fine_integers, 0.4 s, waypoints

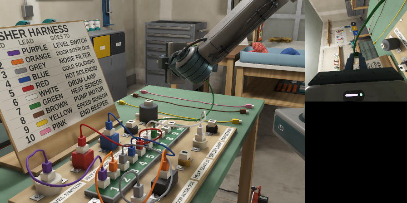R 548 -88 235, 19 -97 -14, 3 15 -99, 15. Base. Camera 672 871 417, -9 -95 -30, -100 9 0
54833,-8795,23460,-1472,22530,-19424,1482,0,0,0

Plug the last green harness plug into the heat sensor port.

55304,-5697,23094,-6093,22005,-20038,0,2,0,4
